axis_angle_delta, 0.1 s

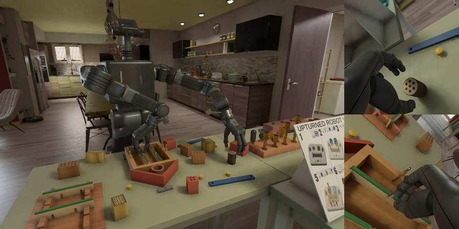R 366 -66 61, -2 0 -100, -5 -100 0, 1, tips 14 38 125, 23 55 125, 6 54 126, -10 43 55, -22 42 51. L 585 304 81, 0 0 -100, -100 -6 0, 58, tips 15 -10 125, 24 -83 126, 6 -83 125, -10 -40 66, -21 -39 60. Base. Camera 1147 -336 462, -84 47 -26, 49 87 -1

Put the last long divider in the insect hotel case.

right position: 0.0 0.0 -0.6; gripper: 0.0; thumb: -0.1 1.2 -0.4; index: -0.1 -0.4 -0.2; middle: -0.1 -0.8 -0.4; ring: 0.0 -0.1 0.0; little: 0.1 0.0 0.1
left position: 0.0 0.0 0.0; rotation: 1.00 -0.06 0.01 0.1; gripper: 5.9; thumb: 0.0 0.0 0.0; index: 0.0 0.0 0.0; middle: 0.0 0.0 0.0; ring: 0.0 0.0 0.0; little: 0.0 0.0 0.0
base: 0.0 0.0 0.0
